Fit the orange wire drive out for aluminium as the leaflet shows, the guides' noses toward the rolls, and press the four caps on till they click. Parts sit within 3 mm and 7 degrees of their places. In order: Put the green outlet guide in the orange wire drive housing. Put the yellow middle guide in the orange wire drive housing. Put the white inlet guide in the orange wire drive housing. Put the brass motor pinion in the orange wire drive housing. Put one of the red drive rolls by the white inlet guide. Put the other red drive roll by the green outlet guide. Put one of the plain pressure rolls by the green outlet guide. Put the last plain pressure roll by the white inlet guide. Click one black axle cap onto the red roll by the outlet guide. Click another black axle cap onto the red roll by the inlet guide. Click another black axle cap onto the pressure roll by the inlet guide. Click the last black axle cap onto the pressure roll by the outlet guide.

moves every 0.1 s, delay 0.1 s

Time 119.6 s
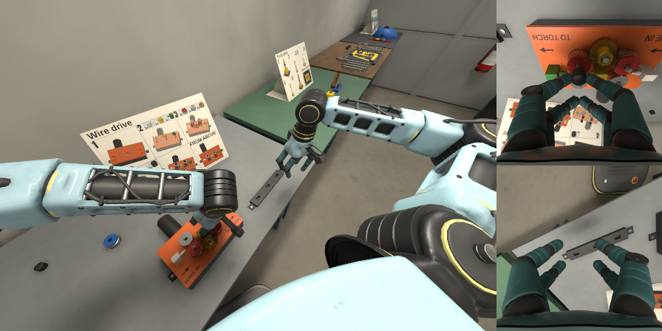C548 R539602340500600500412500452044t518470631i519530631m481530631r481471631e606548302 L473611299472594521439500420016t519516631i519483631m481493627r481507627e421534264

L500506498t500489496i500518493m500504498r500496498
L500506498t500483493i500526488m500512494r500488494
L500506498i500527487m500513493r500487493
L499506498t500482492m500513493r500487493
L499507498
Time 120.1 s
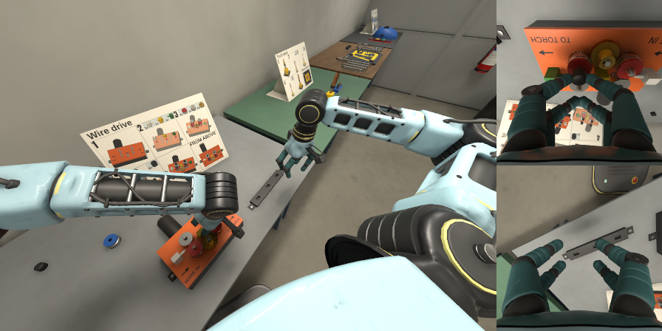C548 R539602340500600500412500452044t518470631i519530631m481530631r481471631e606548302 L474614299472594521439500420016t519515631i519484631m481495627r481506627e421535264

L499507499
L500507499
L500508499
L500509499i500528486m500513493r500486493
hold
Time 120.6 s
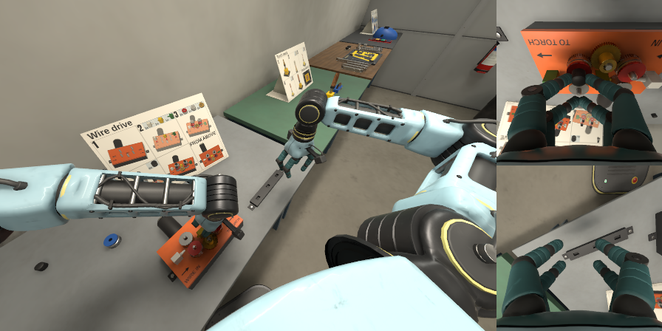C548 R539602340500600501412500452044t518470631i519530631m481530631r481471631e606548302 L474616300472594521439500420015t518515631i519484631m481495627r481506627e421536265

Lt500481492i500529486m500515492r500485492
Lt501480491i500529485m500516491r500485491
Li500530485r500484491
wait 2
L499502499t500479491i500531484m500517490r500483490
L499499499
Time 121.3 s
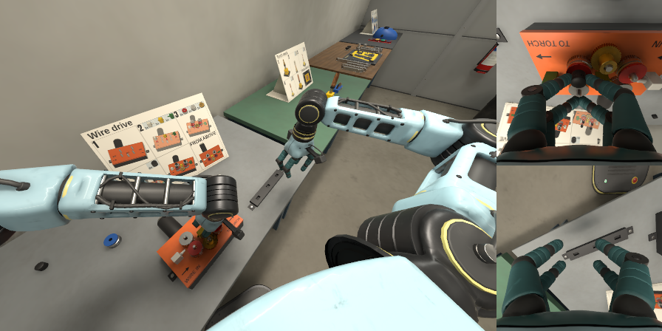C548 R539602340500600500412500452044t518470631i519530631m481530631r481471631e606548303 L474616300473594521439500421015t518514630i519484631m481495627r481505627e421536265

L500496499
L500495499t501480491
hold
L499496499i500531484m500516491r500484491
hold
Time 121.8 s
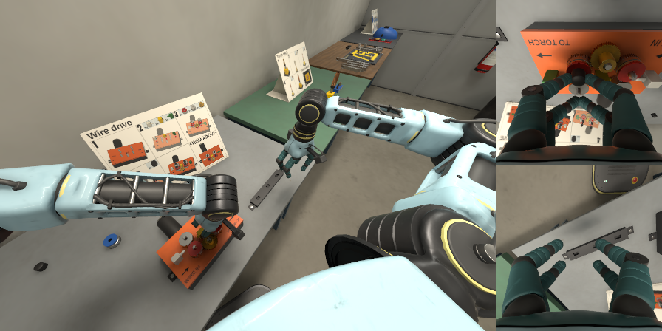C548 R539602340500600500412500452044t518470631i519530631m481530631r481471631e606548302 L474615299472594521439500421015t519514630i519483631m481495627r481505627e421536264

Lt500481491i500530484m500515491r500485491
L500497499
Lt500482492i500529485m500514492r500486492
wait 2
Lt500490496i500516494m500507496r500493496
Lt499500500i500500499m500501500r500499500
Lt500502500i500498500m500498500r500502500
L500497499t500504500i500496500m500496500r500504500
Lt500507499i500493499m500490501r500510501
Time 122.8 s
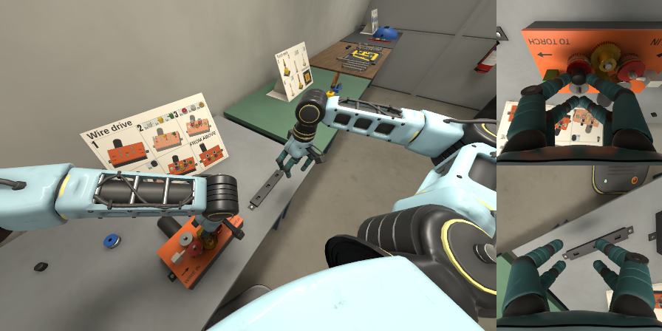C548 R539602340500600500412500452044t518470631i519530631m481530631r481471631e606548302 L474615299472594521439500421019t519517631i519481632m481493628r481507628e421536264

Lt500508500i500494500m500488503r500512503
Lt500504500i500497500m500488503r500512503
Lm500491503
Lm500494501r500506501
hold
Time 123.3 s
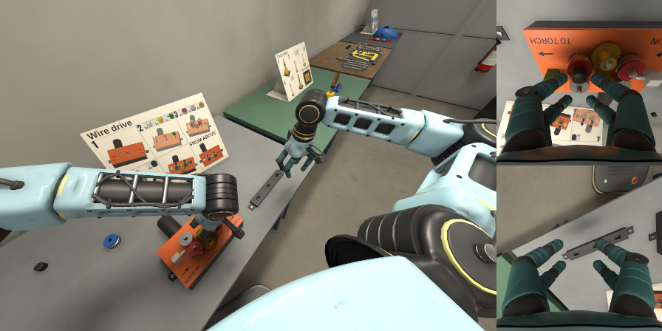C548 R539602340500600500412500452044t518470631i519530631m481530631r481471631e606548302 L474614299472594521439500420032t519524631i519476631m481480630r481520630e421535264

hold
Lm500499500
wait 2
L495488497
L488479496
L470478493
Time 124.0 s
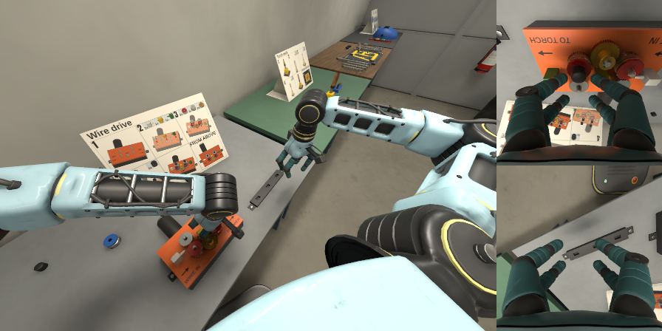C548 R539602340500600500412500452044t518470631i519530631m481530631r481471631e606548302 L473613299472594521439500421031t519523631i519476631m481477631r481523630e421535264

L452485490e460487473
L437492487e451490464
L429495486t500501501r500501501e448490456
L426496484499499500500
L425496484m500499500
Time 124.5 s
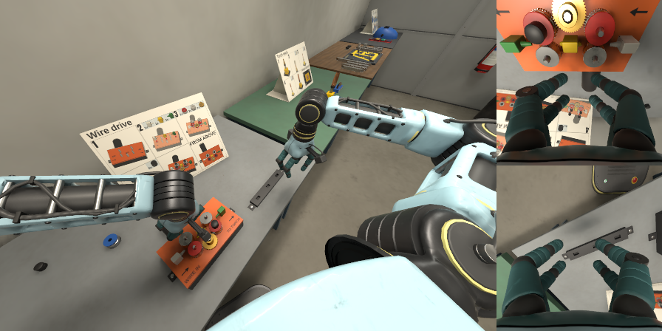C548 R539602340500600500412500452044t518470631i519530631m481530631r481471631e606548302 L453608295473594522439501421032t519524631i519476631m481477631r481524631e406530253

L425498484
L425499484
L424501484
L424502484e472509437
L424505484e478511439
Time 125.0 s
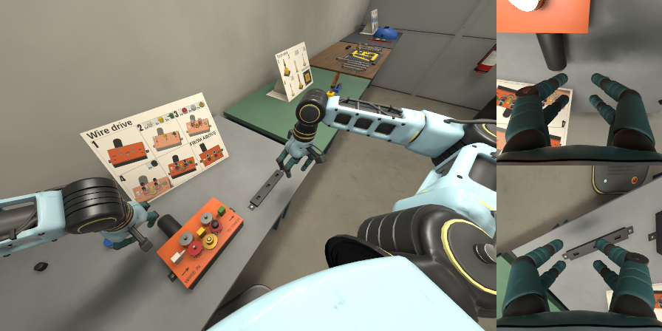C548 R539602340500600500412500452044t518470631i519530631m481530631r481471631e606548302 L424607290473594521440501420032t519525632i519476631m481476631r481524631e388531230

L424506484e483513441
L425508484e488517446
L425510484e491520448
L425513484e495522455
L425514484
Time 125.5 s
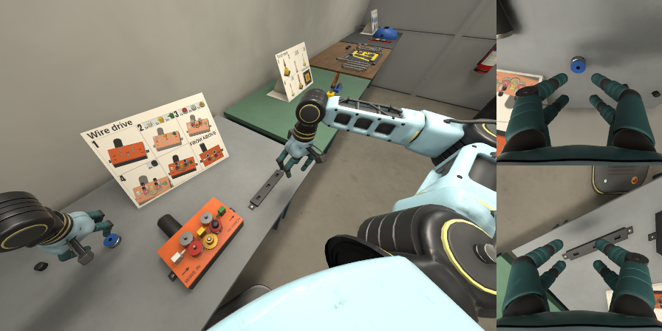C548 R539602340500600500412500452044t518470631i519530631m481530631r481471631e606548302 L395610284474594521440501420032t519525632i519476631m481476631r481524631e381537207

L425516484
L425517484
L425517484
L427517484
L432516485
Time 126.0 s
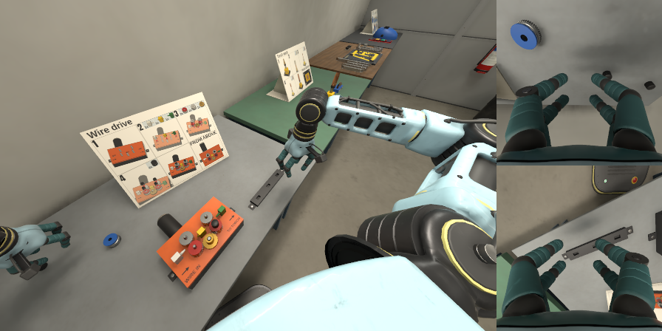C548 R539601340500600500412500452044t518470631i519530631m481530631r481471631e606548302 L366616279474594521440501420032t519525632i519476631m481476631r481524631e381543194

L439515487
L453517490
L468520493
L482519495
L492516497
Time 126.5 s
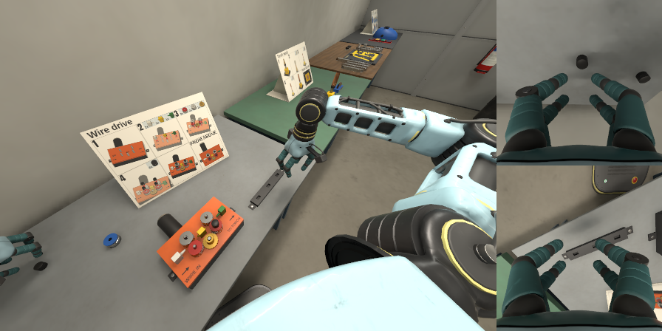C548 R539601340500600501412500452044t518470631i519530631m481530631r481471631e606548302 L347623275474594521440501420032t519525632i519476631m481476631r481524631e381546193

L497510498
hold
hold
hold
hold
hold
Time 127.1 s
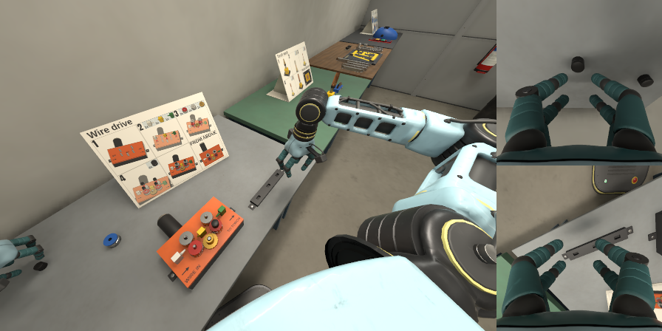C548 R539601340500600500412500452044t518470631i519530631m481530631r481471631e606548302 L345626274473594521440500420032t519525632i519476631m481476631r481524631e381547194

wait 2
L502506500
L503513500
L503517500
L502517500t500494500i500506500m500505501r500494500
L502513500m500509501
L501509500500500500500t500494499m500505500
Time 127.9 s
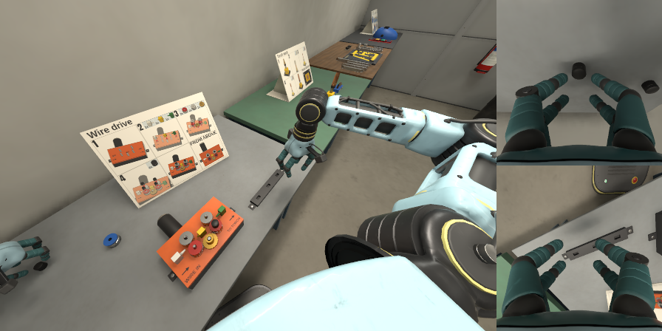C548 R539601340500600500412500452044t518470631i519530631m481530631r481471631e606548302 L346631274473594520440500420031t519524632i519477631m481477631r481523631e380548196

Lt500494500i500506500m500506500r500494500
Lt500493498i500510497m500509497r500490497
Lt500485494i500522490m500521490r500478490
Lt500479489i500532482m500529483r500471483
Lt500483492i500527486m500519489r500481489
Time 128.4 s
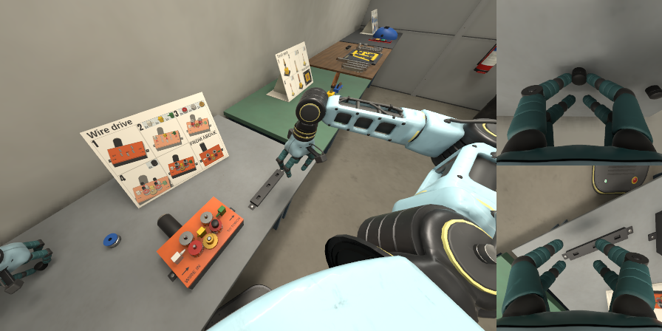C548 R539601340500600500412500452044t518470631i519530631m481530631r481471631e606548302 L346633275473594520440500420017t519516631i519483631m481490629r481510629e380548197

Lt500486494i500523489m500511495r500490495
Lt500488495i500522490m500509496r500491496
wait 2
L502487499i500521490r500491495
L504475499m500509496r500492496
L514460500
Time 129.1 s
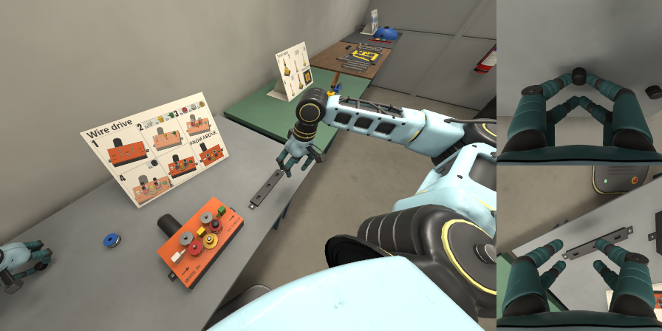C548 R539601340500600500412500452044t518470631i519530631m481530631r481471631e606548302 L346633275473594520440500420016t519516630i519484631m481494627r481506627e380548196

L527454501
L544457502
L559465504
L568472504
L573477505e500491506
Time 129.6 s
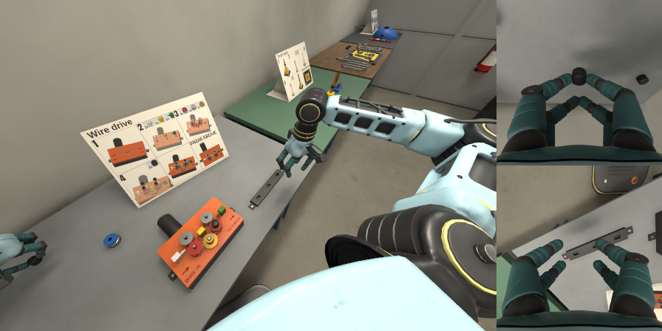C548 R539601340500600500412500452044t518470631i519530631m481530631r481471631e606548302 L357618275473594521440500420016t519516630i519484631m481494627r481506627e381546190

L575480504
L576482504
L577484504
L577486504
L578489504
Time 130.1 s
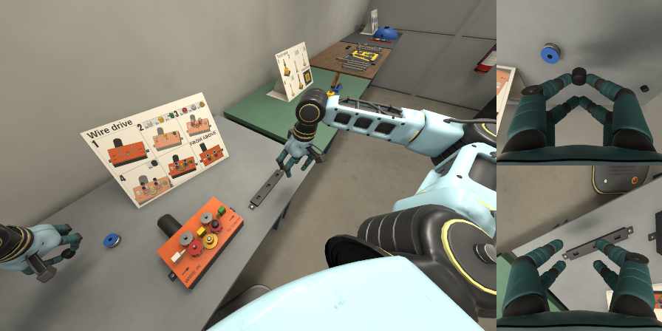C548 R539602340500600500412500452044t518470631i519530631m481530631r481471631e606548302 L385610278472594521440500420016t519516630i519484631m481494627r481506627e381543194

L578491504
L578494504e506483557
L578496504
L578498504
L579501503
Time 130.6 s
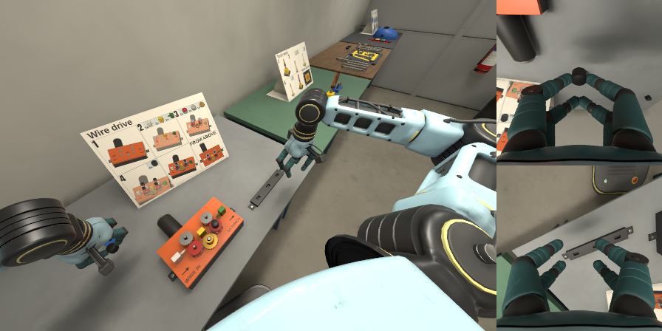C548 R539602340500600500412500452044t518470631i519530631m481530631r481471631e606548302 L415606280472594520440500420016t519516630i519484631m481494627r481506627e382538213

L579503503
L577503503e539495572
L573504503
L566503503
L555505501
